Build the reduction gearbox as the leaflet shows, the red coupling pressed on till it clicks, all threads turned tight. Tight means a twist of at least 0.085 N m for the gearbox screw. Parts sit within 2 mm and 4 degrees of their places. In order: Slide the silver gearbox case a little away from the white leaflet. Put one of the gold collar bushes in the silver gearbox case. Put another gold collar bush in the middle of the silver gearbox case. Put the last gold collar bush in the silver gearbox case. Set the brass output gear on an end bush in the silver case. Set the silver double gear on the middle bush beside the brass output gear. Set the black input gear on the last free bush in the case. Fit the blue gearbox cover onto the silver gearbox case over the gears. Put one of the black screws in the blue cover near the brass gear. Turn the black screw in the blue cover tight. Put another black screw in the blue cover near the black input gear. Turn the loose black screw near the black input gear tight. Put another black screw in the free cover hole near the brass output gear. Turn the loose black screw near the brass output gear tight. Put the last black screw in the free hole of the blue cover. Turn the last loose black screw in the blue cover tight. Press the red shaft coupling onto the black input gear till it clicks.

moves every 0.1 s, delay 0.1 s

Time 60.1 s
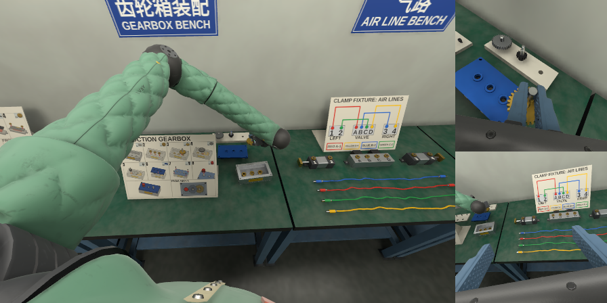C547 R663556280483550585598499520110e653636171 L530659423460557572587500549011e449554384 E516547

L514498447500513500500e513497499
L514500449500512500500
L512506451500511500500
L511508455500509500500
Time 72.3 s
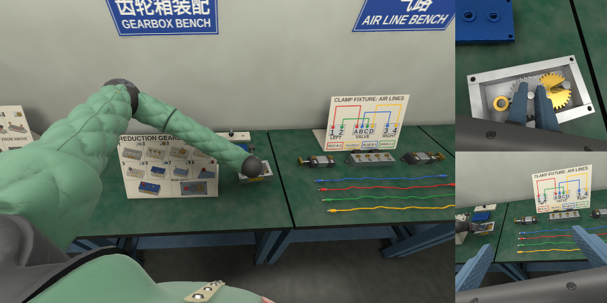C547 R663556280483550585598499520110e654636172 L531680389517579559596500472015e412577379 E516547

hold
L499497500
L499492500
L498485500
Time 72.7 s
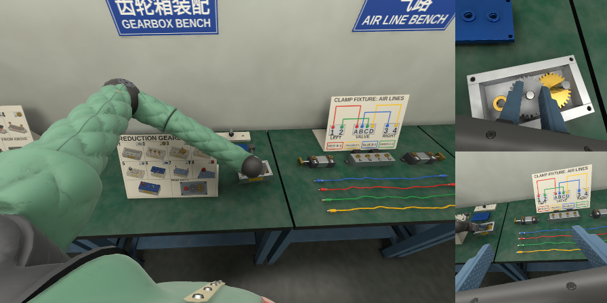C547 R663556280483550585598499520110e654636172 L531679389517579559596500472023e412576379 E516547

L498477500e499487502
L497471502e497480503
L495465510500501500500e492475502
L491462521500502500500e485471500
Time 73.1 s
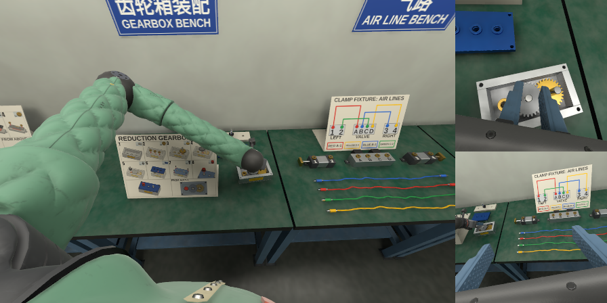C547 R663556280483550585598499520110e654636172 L530668391517579559596500472023e409568380 E516547

L486464531500502500500e480471498
L482470539500502500500e478474496
L480478544500502500500e480480495
L480483547500502500500e482483495
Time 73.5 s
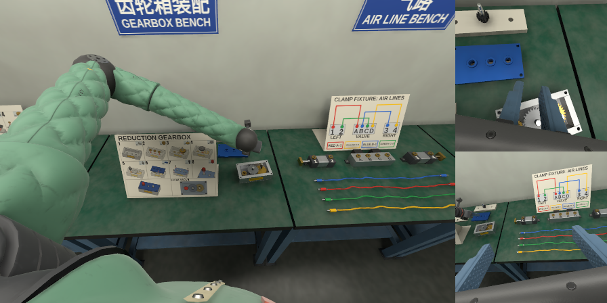C547 R663556280483550585598499520110e654636172 L525656404519579558595500469023e401560379 E516547

L478491548500502500500e484489495
L479493549501503499500e485492495
L478499548500503500500e489496496
L479501547500502500500e494496498
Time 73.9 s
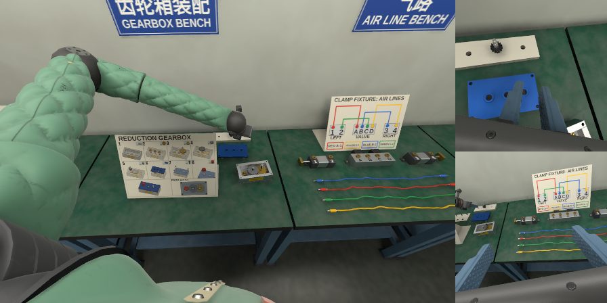C547 R663556280483550585598499520110e654636171 L515654426521579558594500465023e392553375 E516547

L479504547500502500500e497497499
L479509545501502500500e500502500
L481513542501502500500e505506502
L482518538500502500500e508508503
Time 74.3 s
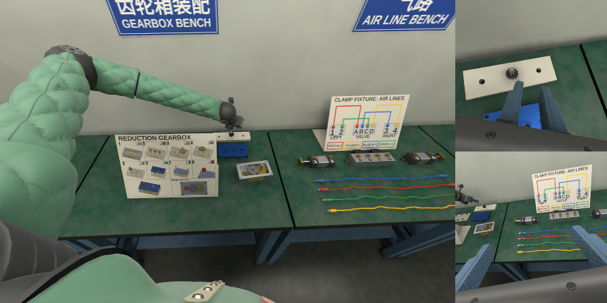C547 R663556280483550585598499520110e654636171 L507657445523579557593501463023e391553375 E516547

L487518528e509512503
L491513517e509510503
L495508507e508507503
L497502502e505506502
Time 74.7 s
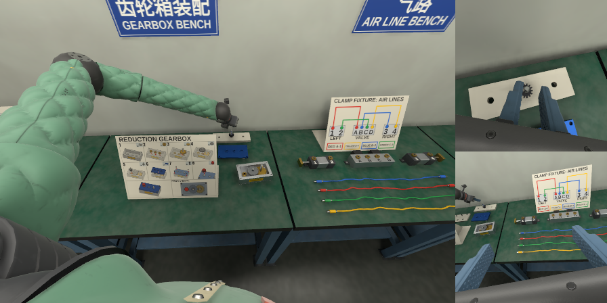C547 R663556279483550585598499520110e654637171 L503665454523579557592500461023e392557375 E516547

Le505503502
L499498499
L499501499
L499507501
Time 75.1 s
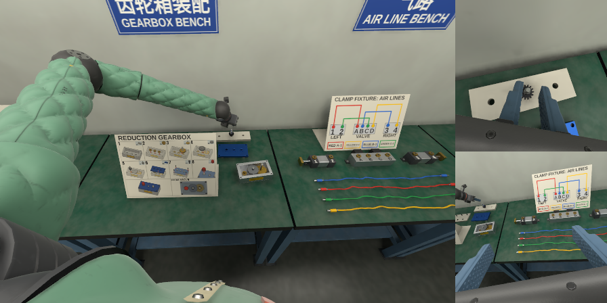C547 R663555279483550585598499520110e655636171 L503663454523579557592500461023e392555375 E516547

L501512504
L503515507500500499500e516511505
L504516508e517512505
L502517505e515513504
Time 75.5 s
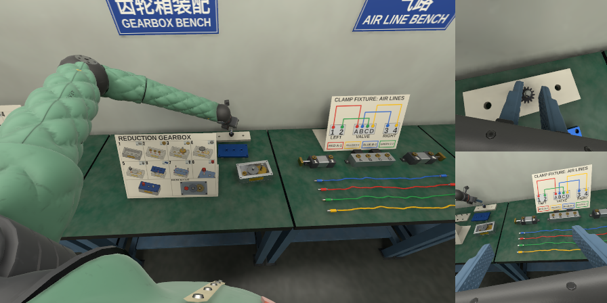C547 R663556280483550585598499520110e654636171 L505671457524579557592500461023e396560376 E516547

L500519502e512515503
L499514501e509513502
L499512499e509511502
L499510499e510509502
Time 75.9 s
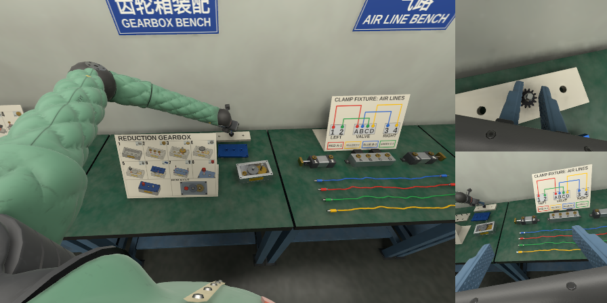C547 R663555279483550585598499520110e654636171 L505677458524579557592500461023e398564377 E516547

L499509499
L499506499
hold
hold
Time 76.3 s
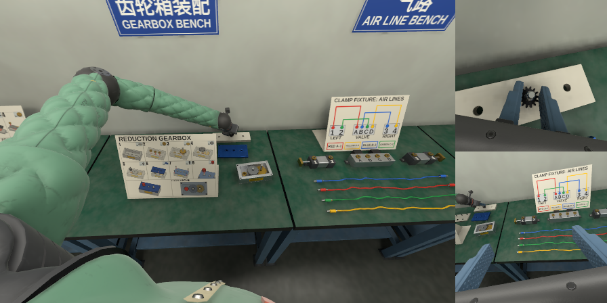C547 R663556279483550585598499520110e654637171 L505681458524579557592500462023e399567377 E516547

hold
L498498499500500500477
hold
hold
hold
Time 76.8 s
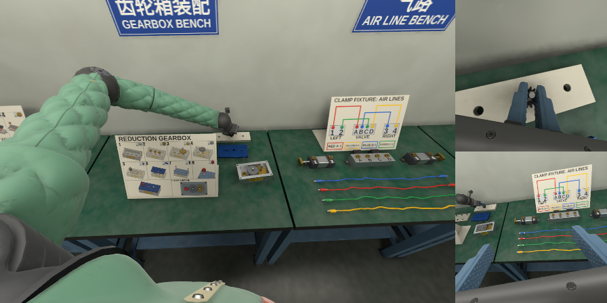C547 R663556279483550585598499520110e654637171 L505681458524579557592500462011e399567377 E516547

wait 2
L499495499
L499488499
L499481498
L499480496
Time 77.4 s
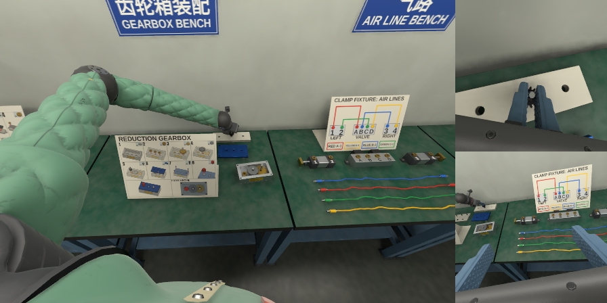C547 R663556279483550585598499520110e654636171 L505678458524579557592500461011e398566376 E516547

L502479488e500490501
L507476476e497488500
L512471467500499500500e497486500
L517467463500498500500e500486501
